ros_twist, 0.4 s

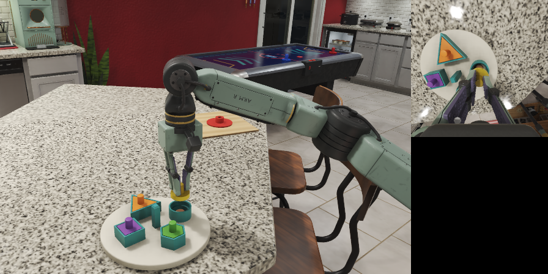R 579 -512 106, 0 0 -100, -100 8 0, 14. Base. Camera 895 119 514, -48 -79 -38, -86 51 2

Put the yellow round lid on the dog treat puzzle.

twist: {linear: {x: 0.001, y: -0.002, z: -0.024}, angular: {x: 0.00, y: 0.00, z: 0.00}}
gripper: {position: 0.009}
cmd_vel: {linear: {x: 0.000, y: 0.000}, angular: {z: 0.000}}
